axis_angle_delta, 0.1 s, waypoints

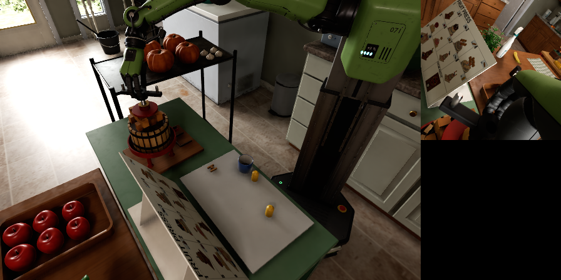R 471 -633 318, 0 0 -100, 94 34 0, 31, tips 16 23 124, 25 68 125, 7 69 125, -10 43 56. Base. Camera 972 -48 771, -62 -39 -68, -52 86 -2

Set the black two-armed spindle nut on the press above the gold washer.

position: 0.3 -0.1 -0.2; rotation: -0.63 0.74 0.24 2.4; gripper: 1.7; thumb: 0.5 4.1 -1.8; index: -0.3 -2.0 -0.7; middle: -0.1 -2.0 -0.8; ring: 0.0 -0.1 0.1
base: 0.0 0.0 0.0
